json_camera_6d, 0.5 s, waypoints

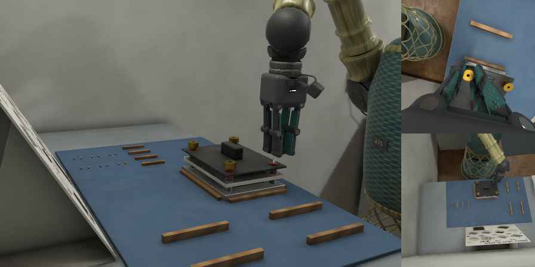R 162 24 877, -3 97 25, -88 9 -46, 20. Base. Camera 342, 3 -97 -24
{"arm": {"position": [0.162, 0.024, 0.877], "rotation": [0.465, 0.235, -0.853, -0.884, 0.088, -0.458], "gripper": 0.020}, "base": [0.000, 0.000, 0.000]}

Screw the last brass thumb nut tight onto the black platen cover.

{"arm": {"position": [0.155, 0.037, 0.892], "rotation": [0.462, 0.237, -0.855, -0.886, 0.089, -0.455], "gripper": 0.015}, "base": [0.000, 0.000, 0.000]}
